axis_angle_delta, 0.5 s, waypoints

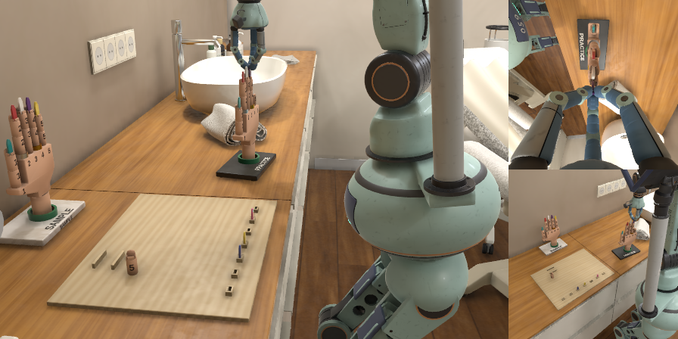R 317 -168 270, 0 -5 -100, 77 -64 3, 0, tips 0 -9 147, 7 5 148, -6 3 146. Base. Camera 150 1108 482, 12 -93 -36, -99 -12 -1

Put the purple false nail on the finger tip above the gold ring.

position: 0.0 0.0 -0.6; thumb: 0.0 0.4 -0.2; index: -0.4 -0.5 -0.3; middle: 0.2 -0.1 -0.1
base: -0.1 0.0 0.0
